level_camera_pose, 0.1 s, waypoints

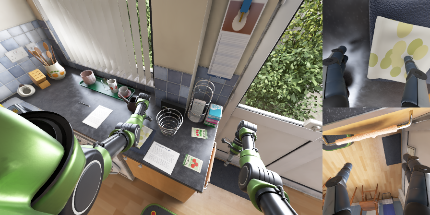R 433 872 347, 0 100 0, 53 0 85, 117, tips 0 -67 148, 12 68 148, -12 68 148. L -138 874 574, 2 100 2, -42 3 -91, 126, tips 0 75 145, 12 -74 147, -12 -74 147. Camera 901, 0 76 65, 100 0 0
R608718337500600500553500585117t500500500i500500500m500500500 L465719394502600502458503409126t500500500i500500500m500500500

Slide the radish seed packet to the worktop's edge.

R606717338500600500567500574107t500501498i500497498m500497498 L465718394503600506459507409126
